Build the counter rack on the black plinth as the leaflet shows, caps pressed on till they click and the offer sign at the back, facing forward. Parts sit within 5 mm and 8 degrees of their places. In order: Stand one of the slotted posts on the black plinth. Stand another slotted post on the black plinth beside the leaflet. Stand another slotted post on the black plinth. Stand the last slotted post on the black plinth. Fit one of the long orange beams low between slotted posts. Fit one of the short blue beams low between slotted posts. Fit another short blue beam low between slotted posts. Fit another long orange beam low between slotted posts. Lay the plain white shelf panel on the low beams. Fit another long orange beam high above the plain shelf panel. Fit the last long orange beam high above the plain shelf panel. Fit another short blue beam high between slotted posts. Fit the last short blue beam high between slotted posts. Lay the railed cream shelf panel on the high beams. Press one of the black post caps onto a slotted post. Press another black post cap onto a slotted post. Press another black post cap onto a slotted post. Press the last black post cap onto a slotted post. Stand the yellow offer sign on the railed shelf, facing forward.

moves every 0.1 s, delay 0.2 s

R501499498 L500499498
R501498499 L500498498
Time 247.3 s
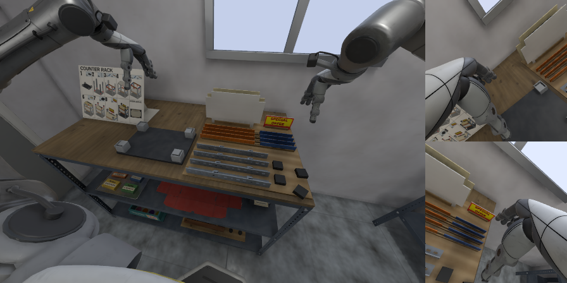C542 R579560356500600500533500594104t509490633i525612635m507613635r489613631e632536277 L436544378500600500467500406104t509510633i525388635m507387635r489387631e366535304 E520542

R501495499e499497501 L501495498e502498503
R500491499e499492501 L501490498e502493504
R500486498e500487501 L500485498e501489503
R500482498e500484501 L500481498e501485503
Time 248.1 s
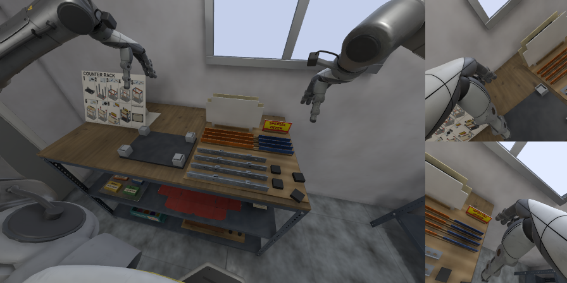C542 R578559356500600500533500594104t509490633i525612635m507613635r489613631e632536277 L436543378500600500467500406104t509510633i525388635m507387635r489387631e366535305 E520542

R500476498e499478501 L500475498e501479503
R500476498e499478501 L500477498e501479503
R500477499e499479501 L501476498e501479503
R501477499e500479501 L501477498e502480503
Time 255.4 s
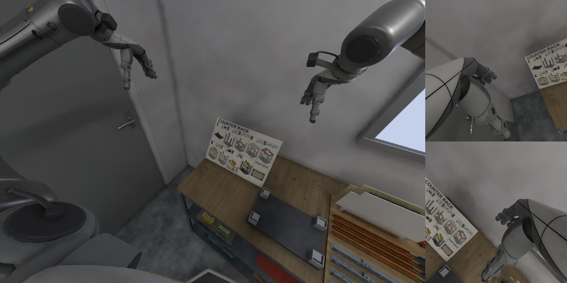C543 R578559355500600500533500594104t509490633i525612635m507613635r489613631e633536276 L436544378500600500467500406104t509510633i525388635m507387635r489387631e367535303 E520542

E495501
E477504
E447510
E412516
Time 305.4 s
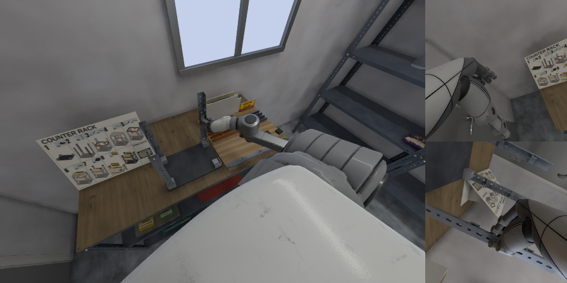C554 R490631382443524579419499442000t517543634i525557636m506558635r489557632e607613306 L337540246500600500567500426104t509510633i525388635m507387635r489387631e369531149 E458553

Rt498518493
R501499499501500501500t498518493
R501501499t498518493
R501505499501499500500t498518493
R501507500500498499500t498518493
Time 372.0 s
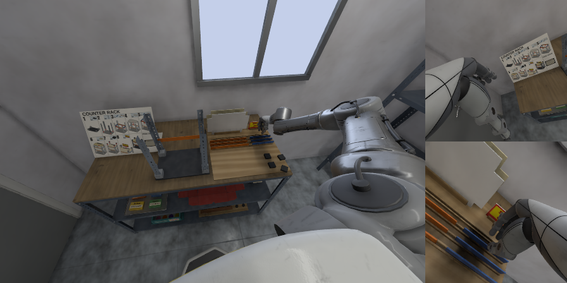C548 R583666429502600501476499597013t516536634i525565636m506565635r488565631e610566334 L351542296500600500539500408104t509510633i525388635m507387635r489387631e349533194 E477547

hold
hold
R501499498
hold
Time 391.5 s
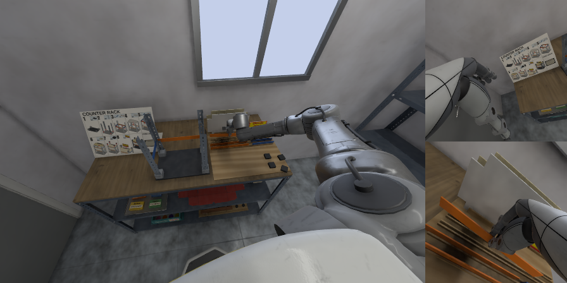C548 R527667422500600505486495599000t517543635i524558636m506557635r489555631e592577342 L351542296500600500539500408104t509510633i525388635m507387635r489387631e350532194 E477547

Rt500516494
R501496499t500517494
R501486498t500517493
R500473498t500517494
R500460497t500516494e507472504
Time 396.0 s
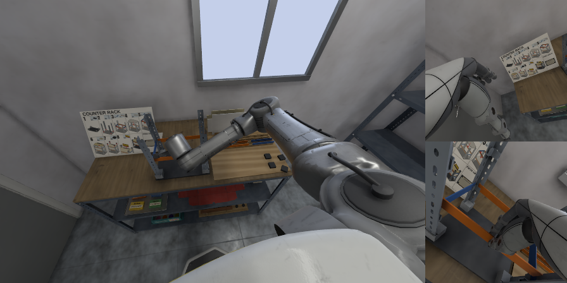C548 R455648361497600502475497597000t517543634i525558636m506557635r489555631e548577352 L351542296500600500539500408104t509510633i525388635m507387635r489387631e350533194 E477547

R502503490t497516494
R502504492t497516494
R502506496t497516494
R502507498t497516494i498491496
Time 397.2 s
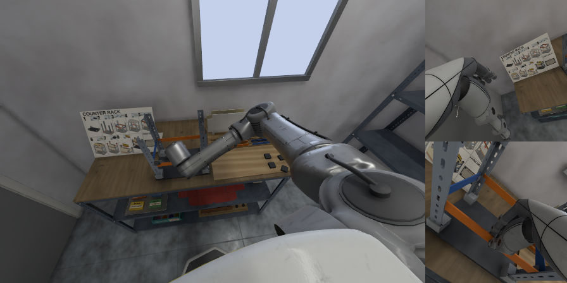C548 R456656357500600501476499597000t517543634i525558635m506557635r489555631e546581351 L351542296500600500539500408104t509510633i525388635m507387635r489387631e350533194 E477547

Rt498508497i499495498m500499499r500499500
R501499499t500499500i500499500m500499500r500499500
Ri500501500m500501500r500501500
hold
Rt500500499i500501500m500502500r500502500
Rt500499500i500501500r500502500
Rt499495500i500505500m500505500r500505500
Rt499494500i500508499m500507500r500509500
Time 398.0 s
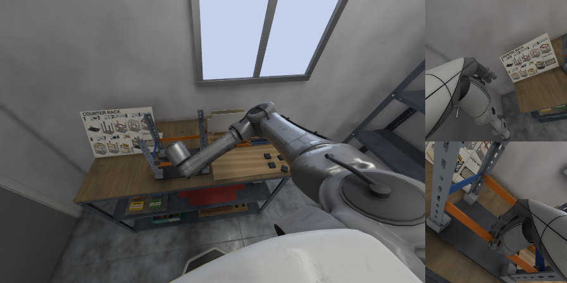C548 R455656357499600501476499597002t517541635i526560636m506559635r489557632e546581351 L351542296500600500539500408104t509510633i525388635m507387635r489387631e350533195 E477547

Ri499506500
Ri499502500
hold
hold
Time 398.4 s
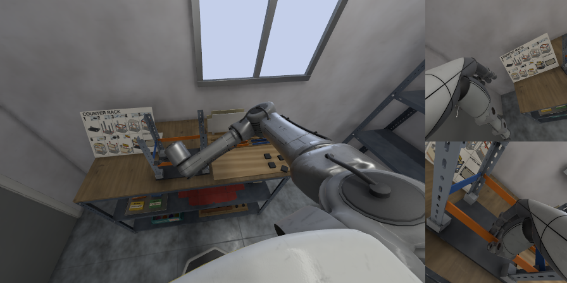C548 R455656357499600501476499597014t516536634i525567635m506565635r489565632e546581351 L351542296500600500539500408104t509510633i525388635m507387635r489387631e350533195 E477547

R502494499
R502485500
R501476502e500485505
R500471504e500481506
R500471507e500479506
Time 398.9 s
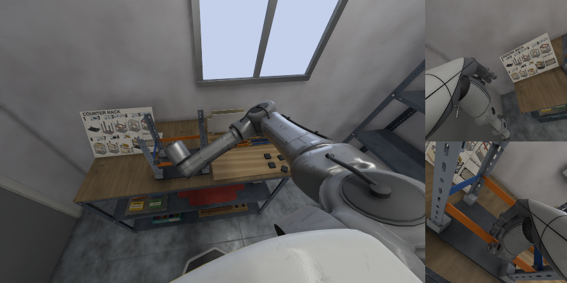C548 R456654357499600501476499597015t516535634i525567635m506566635r489566632e547580351 L351542296500600500539500408104t509510633i525388635m507387635r489387631e350533195 E477547

R499476511
R497480519i500499500m500499500
R496481530498500501500
R497479540494500501500
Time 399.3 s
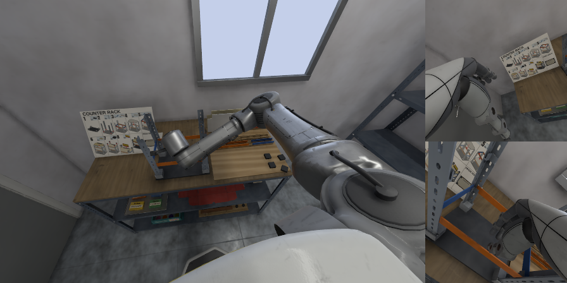C548 R455643360499600501476499597015t516535634i525567635m506566635r489567632e547572354 L351542296500600500539500408104t509510633i525388635m507387635r489387631e350533195 E477547

R499478548488500501500e504477504
R503478553485501501500e502474504
R507478554484501502500e500477503
R512481554485501502500e497483502
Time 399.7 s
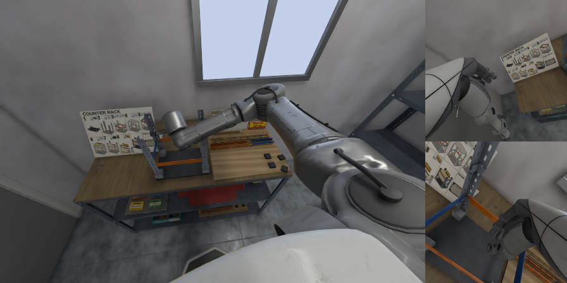C548 R453635375499600492476507597014t516535634i525566635m506565635r489567632e549565355 L351542296500600500539500408104t509510633i525388635m507387635r489387631e350533195 E477547

R517482554486501502500
R523486551489501501500
R529489549491501501500
R534493545494501500500
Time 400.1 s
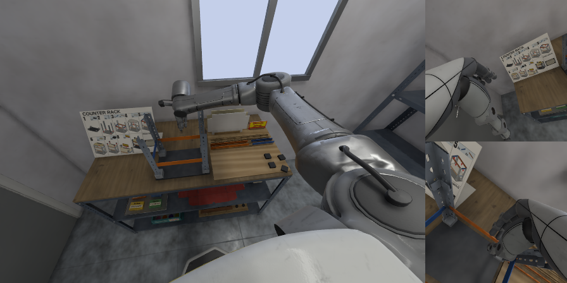C548 R456628394498596472477526594014t516535634i525566635m506565635r489567632e548556356 L351542296500600500539500408104t509510633i525388635m507387635r489387631e350533194 E477547

R538495542496502500500
R542498538500502499500
R544500535503502499500e504502500
R547503531506502498500e510501501
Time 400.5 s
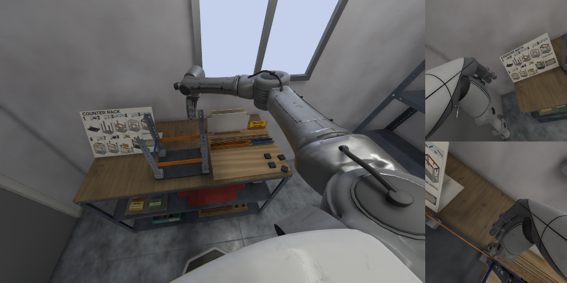C548 R469624416496591459478539589014t516535634i525566635m506565635r489567632e546556356 L351542296500600500539500408104t509510633i525388635m507387635r489387631e350533194 E477547

R549504528509502498500e520502500
R550506525511502498500e528504498
R550507522513502499500e534505497
R551508520515502498500e537506495
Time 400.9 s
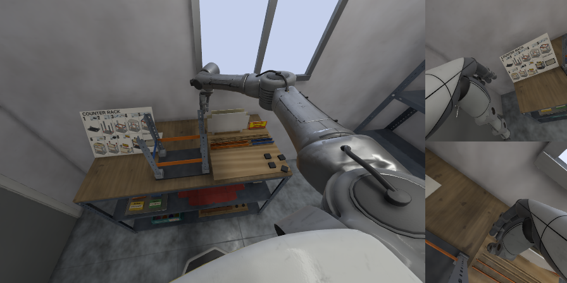C548 R487625430497594466481533592014t516535634i525566635m506565635r489567632e553556356 L351542296500600500539500408104t509510633i525388635m507387635r489387631e350533194 E477547

R552509518517502498500e540507493
R551510516517502499500
R549511514516502499500
R542511511512501499500
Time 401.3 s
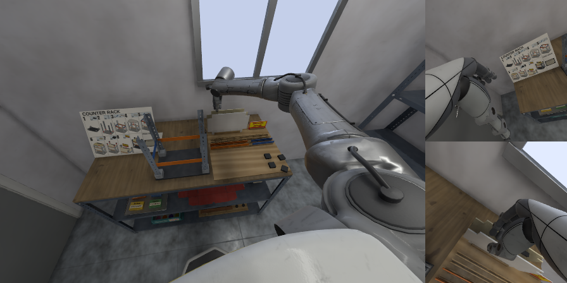C548 R507629440499599485484514598014t516535634i525566635m506565635r489567632e569557354 L351542296500600500539500408104t509510633i525388635m507387635r489387631e350533194 E477547

R533510508
R521507505
hold
R502499500
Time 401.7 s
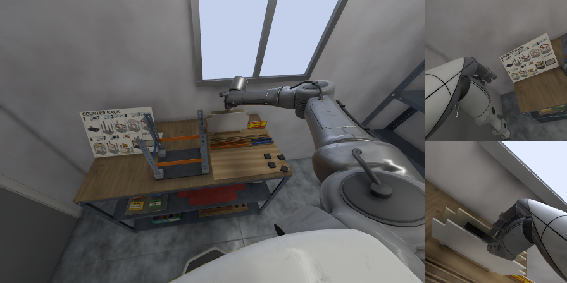C548 R524633446500600502486498599014t516535634i525566635m506565635r489567632e581561350 L351542296500600500539500408104t509510633i525388635m507387635r489387631e350533194 E477547

R500498499
hold
R500503498
R500511498501501501500
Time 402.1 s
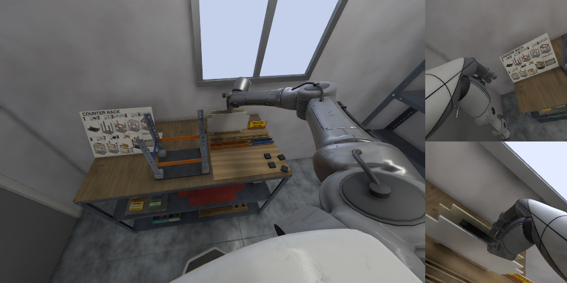C548 R527634447500600502486498599014t516535634i525566635m506565635r489567632e582562350 L351542296500600500539500408104t509510633i525388635m507387635r489387631e350533194 E477547

R499517498
R500520499501500501500
R500519499e492511500
R500516498e492509501
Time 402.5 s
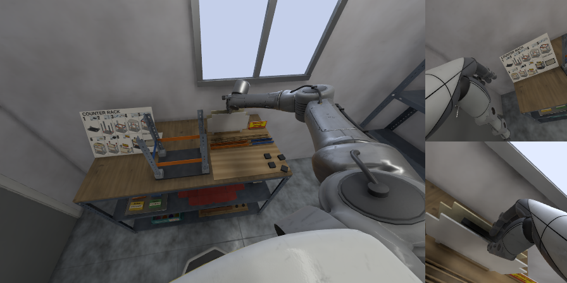C548 R526638447500600503487497599014t516535634i525566635m506565635r489567632e581565350 L351542296500600500539500408104t509510633i525388635m507387635r489387631e350533194 E477547

R501510498
hold
hold
hold
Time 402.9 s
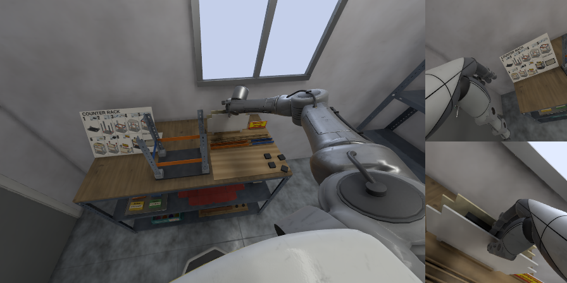C548 R526645447499600503486497599014t516535634i525566635m506565635r489567632e580568350 L351542296500600500539500408104t509510633i525388635m507387635r489387631e350533194 E477547

Rt500503500i500497500m500496500r500496500
Rt501504500i500495500m500495500r500494500
Rt501504500i500495500m500495500r500494500
Rt501504500i500495500m500495500r500494500
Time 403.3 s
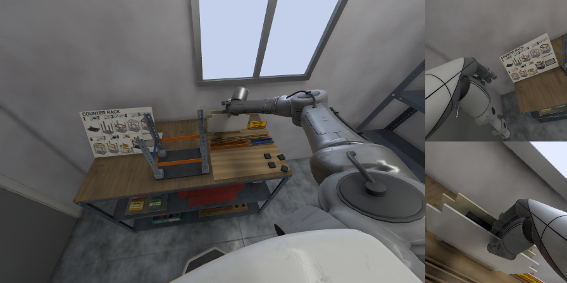C548 R526645447499600503486497599011t516537634i525564636m506563636r489564632e580568350 L351542296500600500539500408104t509510633i525388635m507387635r489387631e350533194 E477547

Rt501504500i500495500m500495500r500494500
Rt501504501i500495500m500495500
Rt500504499i500498499m500499499r500498499
Rt501512495i499495497m500498498r500497499
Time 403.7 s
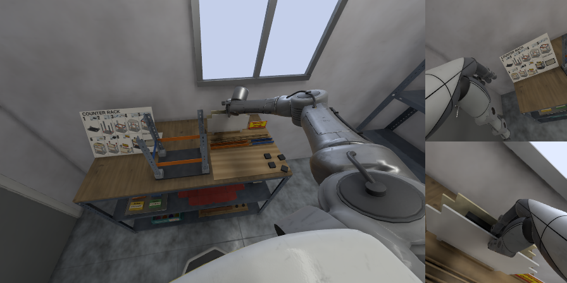C548 R526645447499600503486497599002t517540635i525558636m506558636r489557632e580568350 L351542296500600500539500408104t509510633i525388635m507387635r489387631e350533194 E477547

R501497499t502520492i498492496m500496497r500496498
R501492499t502520492i498491496m500495497
R501484499t502520492i498490496m499494497
R501478499t502520492
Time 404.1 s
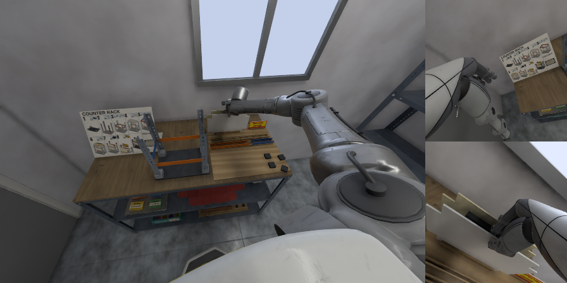C548 R526645447499600503486497599000t517541634i525557635m507557635r489557632e580568349 L351542296500600500539500408104t509510633i525388635m507387635r489387631e350533194 E477547

R501474499t502519492
R500474498t502519492
R500480498t502519493r500498499
R501490499t502519493m500495498
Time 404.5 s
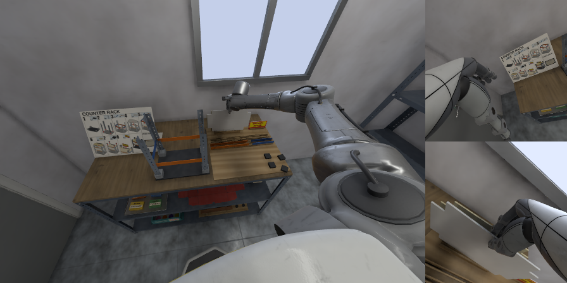C548 R526638447499600503486497599000t517542634i525557635m506557635r489556631e582564350 L351542296500600500539500408104t509510633i525388635m507387635r489387631e350533194 E477547

Rt501519493
Rt501519493
Rt501519493
R500494497501498499500t501519493
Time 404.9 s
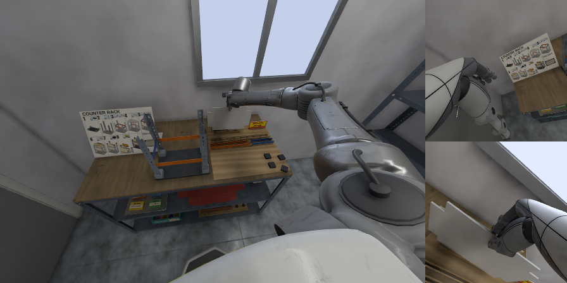C548 R526633447499600503486497599000t517542634i525557635m506557635r489556631e583562350 L351542296500600500539500408104t509510633i525388635m507387635r489387631e350533194 E477547

R498486495501495496500t501519493
R495478491501491493500t501519493e498483503
R492473487501488491500t501519493
R490472483501486490500t501519492
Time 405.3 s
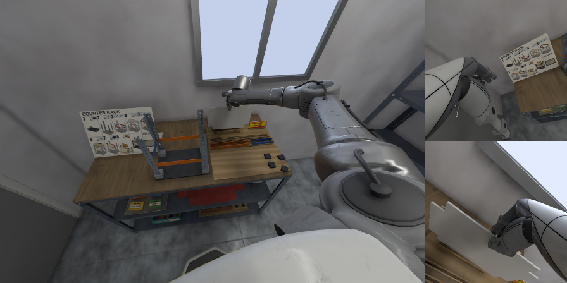C548 R526630446502600504482496598000t517542634i525557635m506557635r489556631e583560349 L351542296500600500539500408104t509510633i525388635m507387635r489387631e350533194 E477547

R488473480500484489500t501519492
R487475480500484488500t501519492
R487477480501484488500t501519493
R487479480501483488500t501519493
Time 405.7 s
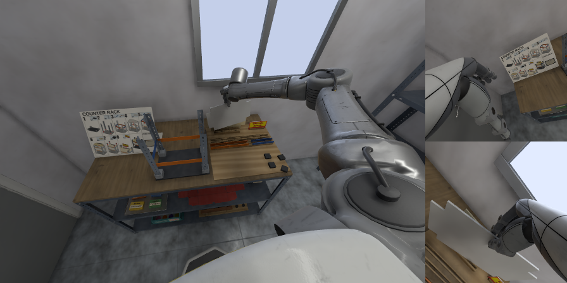C548 R522620439516598508461499592000t517542634i525557635m506557635r489556631e585552349 L351542296500600500539500408104t509510633i525388635m507387635r489387631e350533194 E477547

R487480479500483488500t501519493
R487482479500484488500t501519492
R487483480501484488500t501519492
R487483480501484488500t501519492e492485502
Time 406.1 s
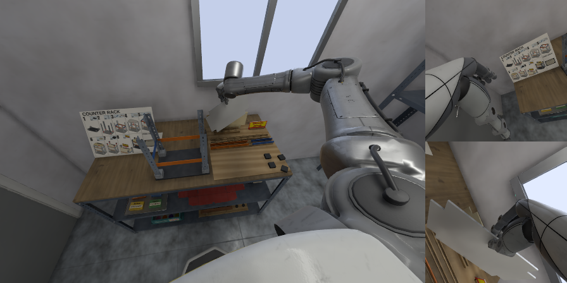C548 R517612432530594515441506581000t517542634i525557635m506557635r489556631e586545349 L351542296500600500539500408104t509510633i525388635m507387635r489387631e350533194 E477547

R487484480500484488500t501519492e490482502
R487485480500484488500t501519492
R487486480500484488500t500519493
R487486481501484488500t500519493
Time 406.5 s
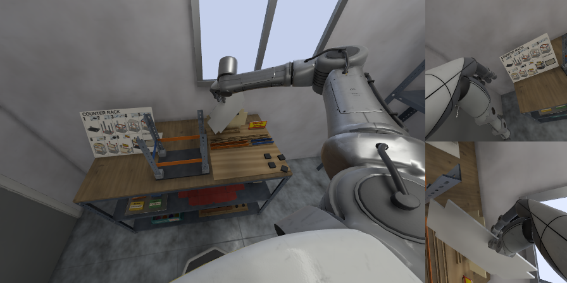C548 R512605424541588525426516566000t517542634i525557635m506557635r489556631e584538349 L351542296500600500539500408104t509510633i525388635m507387635r489387631e350533194 E477547

R487486481501484488500t500519493
R488487480501484487500t500519492
R487487480500484488500t500520492
R487488481500484488500t500520492
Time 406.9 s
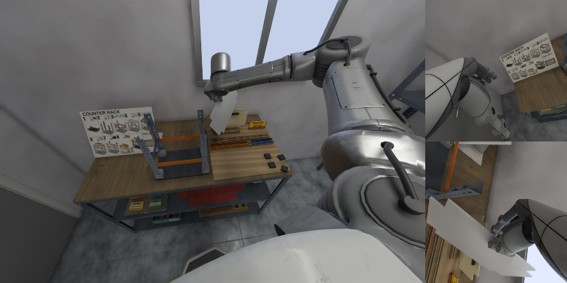C548 R507601418548581535418527550000t517542634i525557635m506557635r489556631e582533350 L351542296500600500539500408104t509510633i525388635m507387635r489387631e350533194 E477547

R487489481501484488500t500519492
R487489481501484488500t500519492
R488488481501484488500t500520492
R488488481501484488500t500520492i498490496
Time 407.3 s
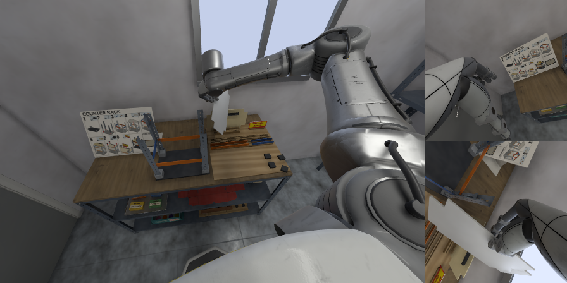C548 R501595410551570550414543528000t517542634i525557635m506557635r489556631e578529350 L351542296500600500539500408104t509510633i525388635m507387635r489387631e350533194 E477547

R488490480500484487500t500520492
R487490481500485487500t500520492e482486501
R487490481501485488500t500520492
R487490481501484488500t500520492
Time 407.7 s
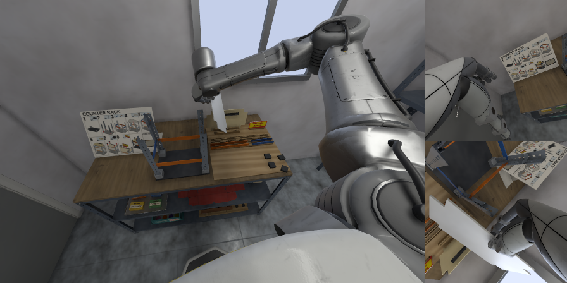C548 R496591404550562561418555511000t517542634i525557635m506557635r489556631e574524350 L351542296500600500539500408104t509510633i525388635m507387635r489387631e350533194 E477547

R487490480501484488500t500520492
R487490481501484488500t500520492
R487491480500484488500t500520492
R487490481501484488500t500520492r500499500
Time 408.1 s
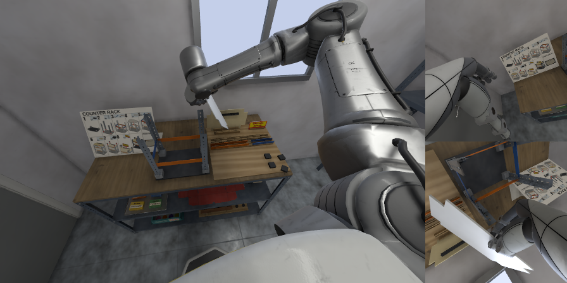C548 R489586396544552574429570492000t517542634i525557635m506557635r489555631e568519350 L351542296500600500539500408104t509510633i525388635m507387635r489387631e350533194 E477547

R486491481501484488500t500520492m500494497
R486491481501485488500t500520492
R486491480500485488500t500520492r500498499
R485491480501484488500t499520492i498491496e479487497
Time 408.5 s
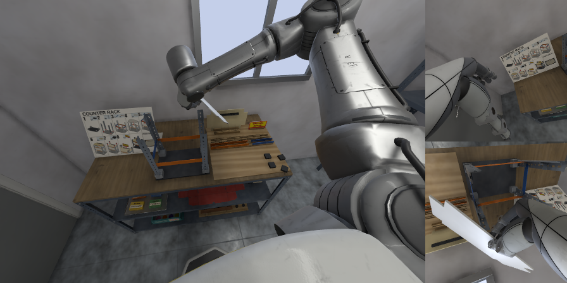C548 R483583389533544583446582478000t517541634i525557635m506557635r489556632e562515350 L351542296500600500539500408104t509510633i525388635m507387635r489387631e350533194 E477547

R485491480501484488500t499520492
R484491480501484488500t499520492r500499500
R483491479500484488500t499520492
R483491479500484488500t499520492
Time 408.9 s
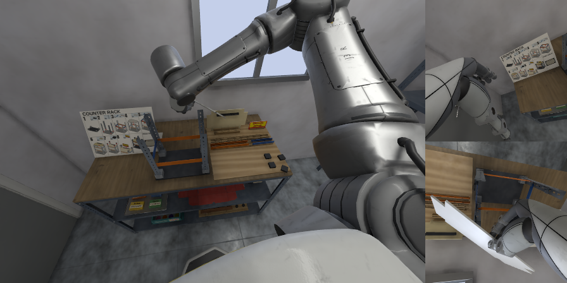C548 R476579381521539590467589469000t517541634i524557635m507557635r489555631e554509349 L351542296500600500539500408104t509510633i525388635m507387635r489387631e350533194 E477547

R481490479501484489500t499520492
R480491478501484489500t499520492i499491497
R479491477501484488500t499520492
R479492477501485489500t499520492
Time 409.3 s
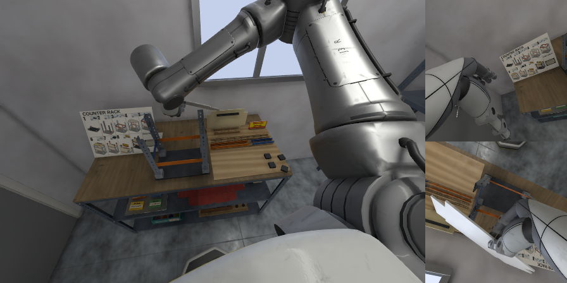C548 R468576374507536593487593465000t517541634i524557635m507557635r489555631e546505347 L351542296500600500539500408104t509510633i525388635m507387635r489387631e350533195 E477547

R479492479501486490500t499520492e473490491
R483496483501489492500t499520492
R488503488500493495500t499520492
R495512493500496498500t499520492
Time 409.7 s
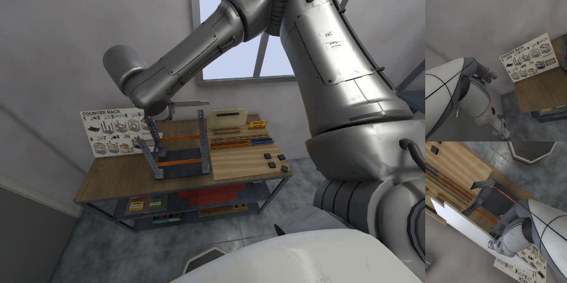C548 R458573366492535593510593465000t517541634i525557635m507557635r489555631e536501344 L351542296500600500539500408104t509510633i525388635m507387635r489387631e350533195 E477547

R499519497t499520492
R502518499t499520492
Rt499520492
R502501499t499520492
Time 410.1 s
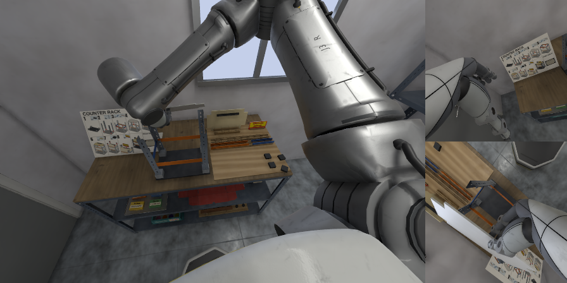C548 R454579362487536592517593466000t517541634i525557635m507557635r489555631e530503344 L351542296500600500539500408104t509510633i525388635m507387635r489387631e350533195 E477547

Rt499521492
Rt499521492
Rt499521492
Rt499521492
